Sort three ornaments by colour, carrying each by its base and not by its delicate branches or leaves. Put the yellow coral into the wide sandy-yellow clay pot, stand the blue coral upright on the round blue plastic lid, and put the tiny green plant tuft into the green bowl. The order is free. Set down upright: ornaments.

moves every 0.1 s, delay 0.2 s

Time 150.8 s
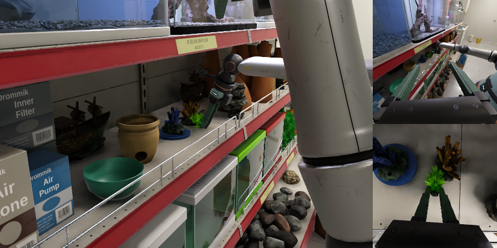C517 R517595547465591521551500586023e603542503 L525504392504527596599487500080e543553318

hold
hold
hold
R500499499
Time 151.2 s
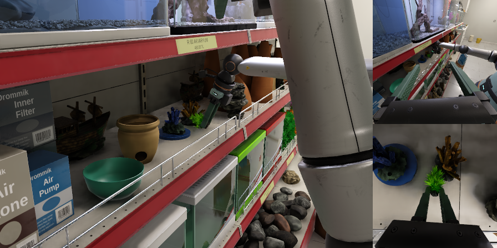C517 R517595547465591521551500586023e603542503 L525504392504527596599487500080e543553318

hold
hold
hold
R501498500501500503500
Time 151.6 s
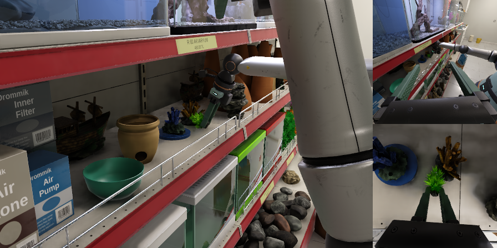C517 R517594547465591521551500586023e603542503 L525504392504527596599487500080e543553318

R503496498503500506500
R506495496504500507500
R508492493506499510500
R510490491507499512500
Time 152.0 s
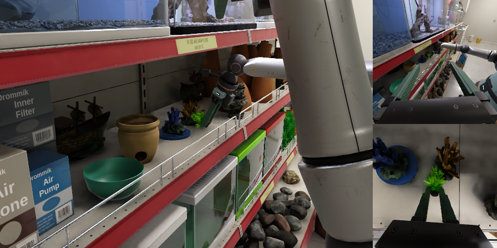C517 R519593546459587525551500586023e613545513 L525503392504527596599487500080e543553318

R511490486507498514500e540505524
R508491480508497514500
R505492478506497512500
R501494480504498509500
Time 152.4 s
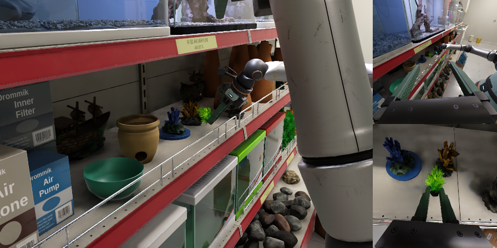C517 R523589541442574534550499587022e630548523 L525504392504527596599487500080e543554318

R499497487502499505500
R499499494
hold
hold
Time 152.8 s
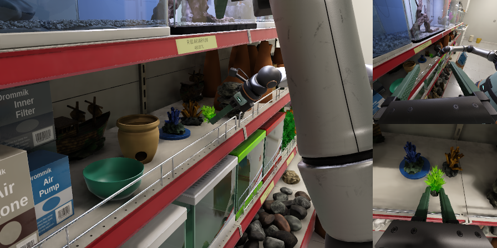C517 R524587536435567536549500587022e633550525 L525504392504527596599487500080e543553318

R494500488501500501500
R487500475501500502500
R481500464501500503500
R477500458502500503500
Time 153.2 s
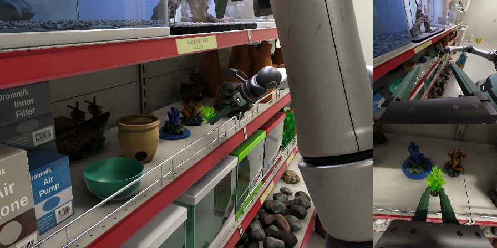C517 R522587532434566536548500588022e632550524 L525504392504527596599487500080e543553318

R475500456502500503500e469503482
R473500455502500503500e468502479
R472500457502500503500e468503476
R470502458501499503500e467504472
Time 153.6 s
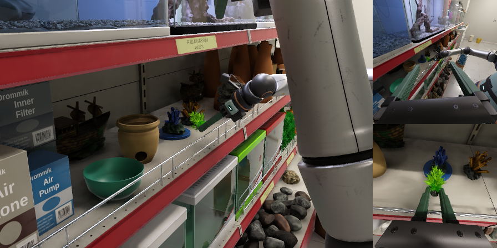C517 R511587512431562538549500587022e618552516 L525504392504527596599487500080e543553318

R467503464501500503500
R465506469502500503500
R469509479e476499470
R476512489501500502500e482495477
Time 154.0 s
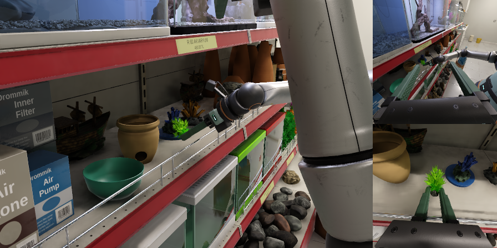C517 R496589495429558539548500587022e604554501 L525504392504527596599487500080e543553318

R484512497e490493486
R491512499500499501500e493495492
R497507500
R501504499
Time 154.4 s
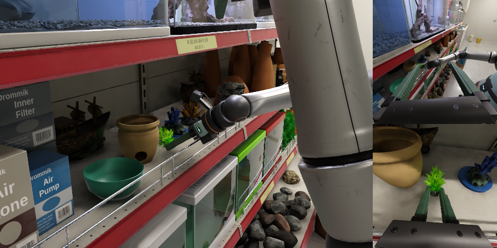C517 R488594492428556540548500588022e598552494 L525504392504527596599487500080e543553318

R503504499
R503505499
R504506499
R504507498
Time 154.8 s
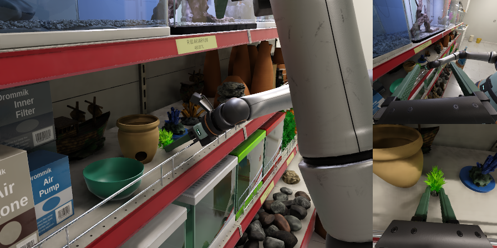C517 R489594492427555540548500588022e598552494 L525503392504527596599487500080e543553318

hold
hold
hold
R500498501
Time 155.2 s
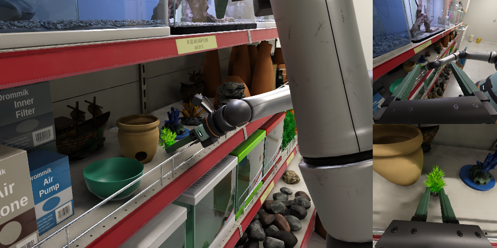C517 R490595491427555540548500588022e599552495 L525504392504527596599487500080e543553318

R499491502
R496480505500498499500
R494475508500496499500
R489477514500491500500
